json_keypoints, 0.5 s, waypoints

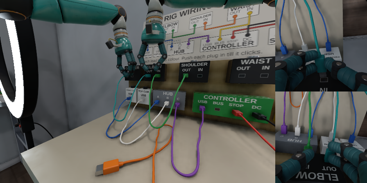R 574 -55 210, 12 3 -99, 28 96 6, 21, tips 0 -20 145, 12 19 147, -12 19 146. L 624 51 186, 5 -13 -99, 63 77 -7, 8, tips 0 12 144, 12 -13 146, -12 -13 147. Base. Head 0 9. Camera 189 0 172, 99 0 -16, 0 -100 0
{"right": {"points": [559.8, -57.8, 328.8, 568.1, -74.5, 208.5, 579.7, -34.9, 210.9], "thumb": [0.0, -19.7, 145.0], "index": [11.5, 18.6, 146.6], "middle": [-11.5, 18.9, 146.2]}, "left": {"points": [619.0, 66.5, 304.6, 633.3, 61.5, 184.7, 615.6, 39.8, 186.8], "thumb": [0.0, 12.4, 144.4], "index": [11.5, -12.8, 145.8], "middle": [-11.5, -12.7, 146.9]}, "base": [0.0, 0.0, 0.000], "head": [0.001, 0.161]}

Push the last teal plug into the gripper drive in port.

{"right": {"points": [560.0, -57.9, 328.7, 568.2, -74.8, 208.3, 579.9, -34.9, 210.7], "thumb": [0.0, -19.8, 145.0], "index": [11.5, 19.2, 146.8], "middle": [-11.5, 19.6, 146.6]}, "left": {"points": [624.2, 63.4, 304.4, 635.7, 55.8, 184.8, 622.6, 40.8, 186.2], "thumb": [0.0, -5.8, 135.1], "index": [11.5, 0.6, 140.5], "middle": [-11.5, 4.5, 139.7]}, "base": [0.1, 0.0, 0.000]}
